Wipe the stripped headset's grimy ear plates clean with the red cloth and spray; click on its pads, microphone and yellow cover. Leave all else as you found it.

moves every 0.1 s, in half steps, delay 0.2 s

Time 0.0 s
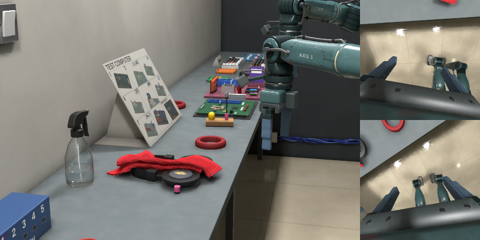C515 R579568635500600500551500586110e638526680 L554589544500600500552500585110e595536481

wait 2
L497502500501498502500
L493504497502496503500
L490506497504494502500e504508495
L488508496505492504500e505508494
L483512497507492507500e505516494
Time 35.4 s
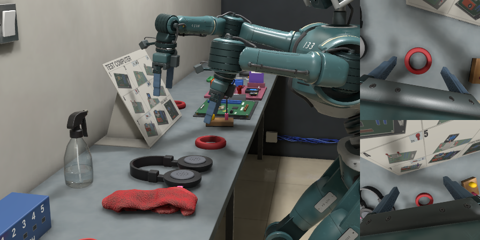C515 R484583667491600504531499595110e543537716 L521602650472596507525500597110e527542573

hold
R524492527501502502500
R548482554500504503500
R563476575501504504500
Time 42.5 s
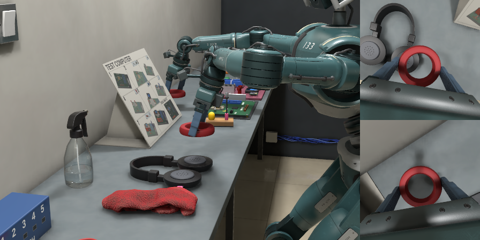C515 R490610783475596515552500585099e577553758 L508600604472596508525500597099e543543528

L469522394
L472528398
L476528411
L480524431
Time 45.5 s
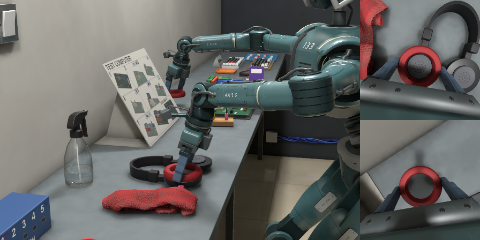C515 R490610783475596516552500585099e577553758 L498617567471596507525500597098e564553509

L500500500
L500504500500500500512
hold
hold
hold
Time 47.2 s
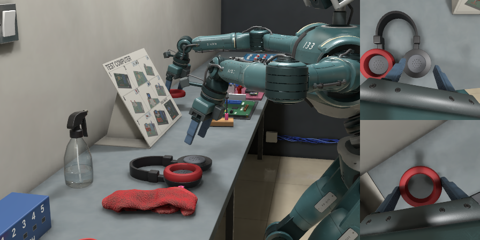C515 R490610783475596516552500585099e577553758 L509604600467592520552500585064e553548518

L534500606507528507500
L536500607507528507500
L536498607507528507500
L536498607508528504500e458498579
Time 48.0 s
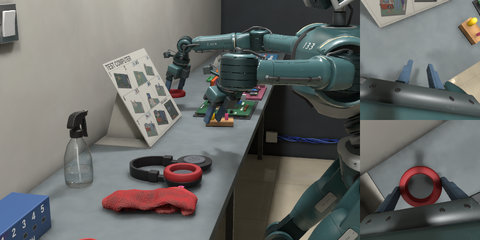C515 R490610783475596516552500585099e577553758 L524603647471586542582500557036e531548547

L538498605510528503500e484508585
L538498605510528503500
L538498605510528503500
L538498605510528503500
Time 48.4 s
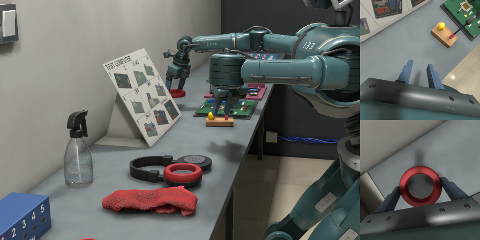C515 R490610783475596516552500585099e577553758 L531603670478582553592500538036e526550566

L537498601510528503500
L534498589508524501500e507508569
L527498569507518500500e508502556
L515498538506510501500e506504530
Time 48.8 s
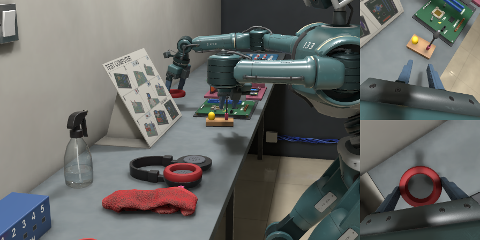C515 R490610783475596516552500585099e577553758 L539603692488578561598500519036e526553584

L504500512503504500500
hold
hold
hold
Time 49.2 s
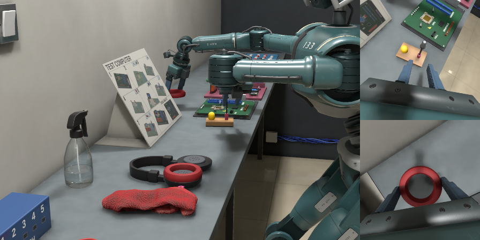C515 R490610783475596515552500585099e577553758 L542603699492577564599500512036e527554592

hold
L493522525
L488542552
L491542563
L493526556
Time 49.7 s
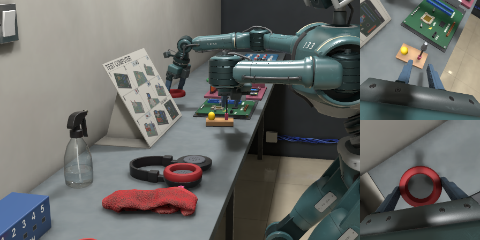C515 R490610783475596516552500585099e577553758 L541606703492576564599500512036e528555594

L495512535
hold
L500500500
L500500500500500500464
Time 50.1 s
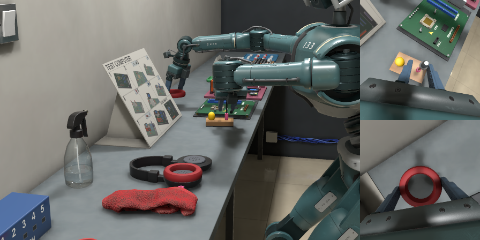C515 R490610783475596515552500585099e577553758 L539611712492577564599500512036e531560604

hold
L500500500
hold
hold
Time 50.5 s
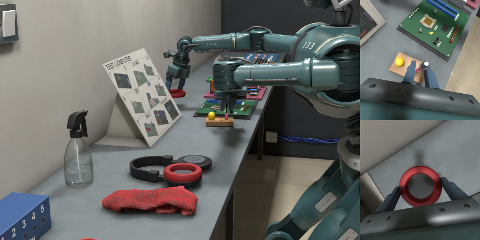C515 R490610783475596515552500585099e577553758 L539611712492577564599500512017e531560604

hold
hold
hold
R530482491500494500500 L500480500
R563466478500488500500 L499458498
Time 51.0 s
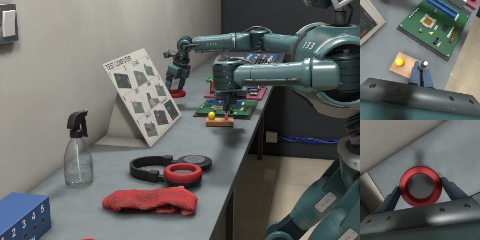C515 R490610783475596515552500585099e577553758 L539611712492577564599500512005e531560604

R578460454498482501500 L490432490e493456490
R572464432498478501500 L477416482500498500500
R557472411499478498500 L457412467500496500500
R542480397499478498500 L445416453500494500500
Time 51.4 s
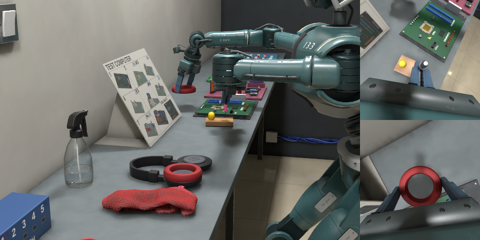C515 R503604776473595513544500590099e590551764 L538600711492576564599500512005e530555603

R528490387499478498500 L439420448500494500500
R520496386499478498500 L437424449500494500500
R514498385499480498500e488490496 L434422449500494500500
R511498384500480500500 L434422449500494500500
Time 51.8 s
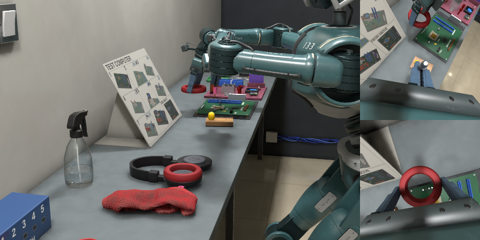C515 R511600754471595509529500596099e600551766 L526581701489576564599500516005e528547593

R508498384500480500500 L436422447500494500500
R508502384499480498500 L436424447498494501500
R510502385497482500500 L434424449498494501500e505466472
R510500385498482501500 L437424449499494498500e507466475
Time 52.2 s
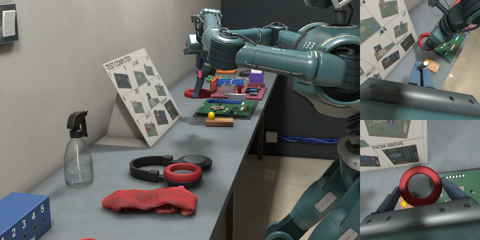C515 R514600729471595505514499599099e595550765 L513564690487576563598500521005e527541584

R509498388500480500500e441486476 L437422449500494500500e506470481
R510500385500480500500e434482469 L437422449500494500500e506472488
R510500385499480498500 L444434456e508472494
R510500385497480500500 L456450465500496500500
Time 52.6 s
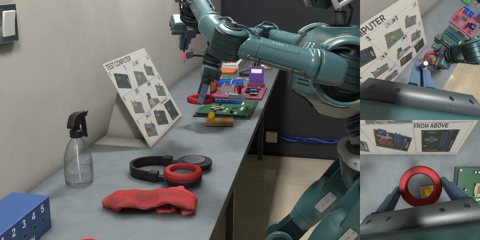C515 R516600705470595501500499600099e584548761 L499547679484576562597500525005e528534578

R510500385498482501500 L476470480
R510500385500482500500 L493490493
R508500387500480500500
R509500388498480501500e432490428
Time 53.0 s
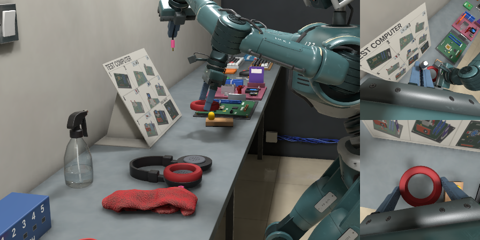C515 R518600680471595496486500599099e568546752 L491538672483576562596500527005e530529577

R511500387498482501500e435486419
R508498387500482500500
R501502387499480498500
R495506386497480500500
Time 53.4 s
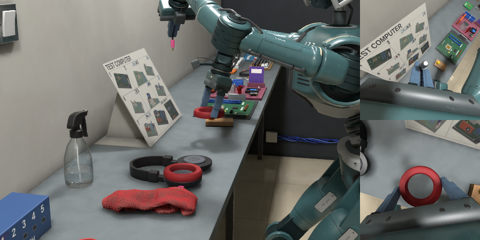C515 R520600655471595492472499596099e552543735 L491538672483576562596500527005e530529577

R486510387498480501500
R479512390500480500500
R471516390500480500500
R466516394498482501500
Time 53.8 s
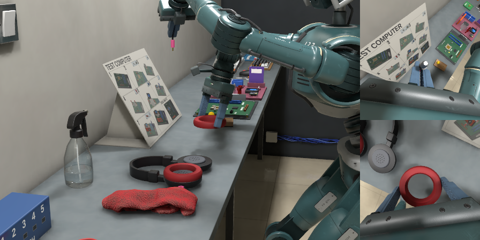C515 R519601631473596488458500591099e542544715 L491538672483576562596500527005e530529577

R462518395498482501500
R462518397498482501500
R465516412498484501500
R471512432500486503500
